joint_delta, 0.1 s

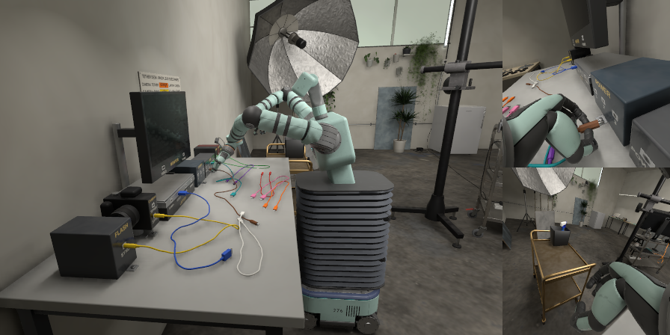R joints 150 81 -137 118 -134 138 -30, 441 -410 143, 28 -41 -87, -82 -57 0, 16, tips 14 20 91, 14 59 92, 6 37 62. L joints 123 33 -111 87 -139 113 -35, 631 119 47, 54 5 -84, 7 -100 -1, 0, tips 13 -29 90, 16 -46 91, 5 -38 52. Torso joints 132. Base. Camera 293 1363 423, 11 -96 -27, -99 -11 -2

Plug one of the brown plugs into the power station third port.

R499499500499500500500501t500500500i500500500m500500500 L497501500498497497502499t504482490i503515490m500500499 B500500500
